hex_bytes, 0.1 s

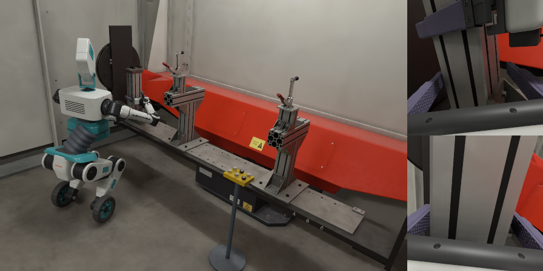R -564 823 2611, -61 1 79, 79 0 61, 128. L -547 915 2554, 25 -2 97, 97 0 -25, 128. Base. Camera 1043, 3 41 91, 100 -7 0

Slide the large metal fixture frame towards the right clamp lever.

8008118028008008000007FF80480A800800800000800800800
